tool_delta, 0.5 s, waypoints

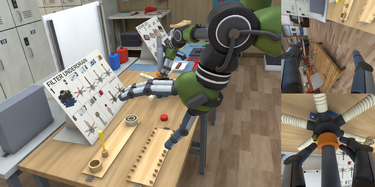R 63 469 1145, -46 88 -6, 8 -2 -100, 58, tips 0 -38 145, 12 37 146, -12 37 146. L -8 274 418, -81 56 17, 55 83 -12, 126, tips 0 75 145, 12 -74 147, -12 -74 147. Base. Camera 590, -4 45 89, 100 10 0

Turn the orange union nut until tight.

R500498499493499484501t500501500i500500500m500500500 L500500500i500500500m500500500 B500500500
